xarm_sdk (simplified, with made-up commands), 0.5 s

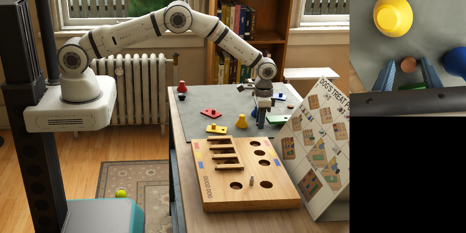R 730 -41 21, 0 0 -100, 6 100 0, 41. Base. Camera 364 -1428 751, 2 89 -45, 100 -2 0
arm.set_servo_cartesian([729.6, -40.8, 21.4, -180.0, -0.3, 176.3])
arm.set_gripper_position(321)
base.move(0.0, 0.0, 0.0)

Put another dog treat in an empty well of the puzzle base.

arm.set_servo_cartesian([729.9, -40.2, 21.6, -180.0, -0.2, 176.3])
arm.set_gripper_position(166)
base.move(0.1, 0.0, 0.0)
